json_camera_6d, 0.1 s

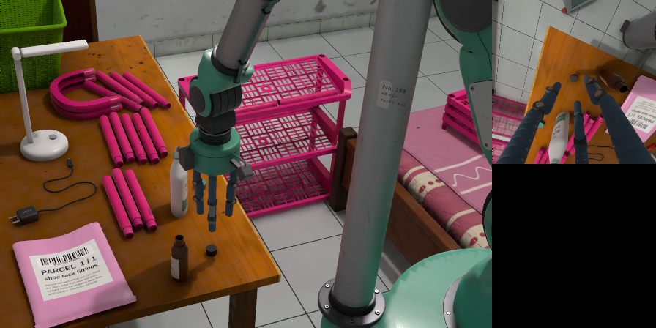R -68 106 1563, -4 81 59, -6 59 -81, 55. Camera 1131, 4 -80 -59
{"arm": {"position": [-0.068, 0.106, 1.563], "rotation": [0.998, 0.064, -0.027, -0.059, 0.585, -0.809], "gripper": 0.055}}

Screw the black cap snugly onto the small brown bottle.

{"arm": {"position": [-0.073, 0.126, 1.582], "rotation": [0.981, -0.085, 0.176, 0.192, 0.590, -0.784], "gripper": 0.055}}
